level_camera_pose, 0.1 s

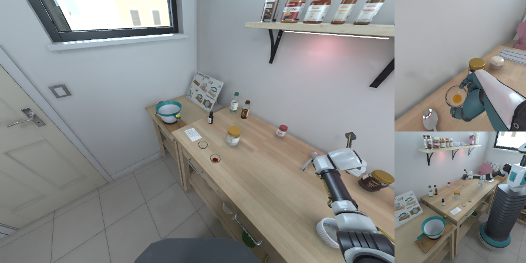R 715 551 393, 27 75 60, 92 0 -40, 34, tips 14 12 124, 15 78 125, 7 44 63, -10 42 56, -22 42 52. Base. Head 0 41. Camera 719, 0 66 75, 100 0 0
R679638348527575560592500460034t500500500i500500500m500500500r500500500l500500500 B500500500 E500500

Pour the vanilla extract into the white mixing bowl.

R671631353519575563596500472019t501513498i501488499l501499501
